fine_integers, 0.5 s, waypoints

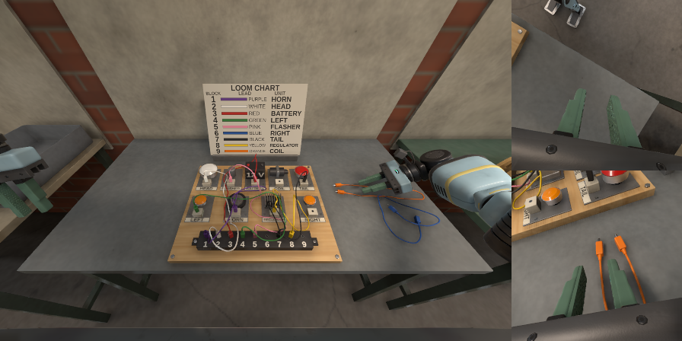R 593 -402 57, 8 79 -61, 99 -11 0, 28. L 385 472 233, -27 -10 -96, -31 95 -1, 28. Base. Head 0 45. Camera 183 0 543, 71 0 -70, 0 -100 0
59306,-40244,5673,-17755,-15904,-8735,2788,38492,47223,23288,4405,-28170,768,2788,0,0,0,0,7784

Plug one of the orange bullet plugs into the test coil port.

60210,-35217,3511,-18818,-15112,-9155,2788,38499,47247,23263,4387,-28183,749,2788,-1,2,1,0,7776
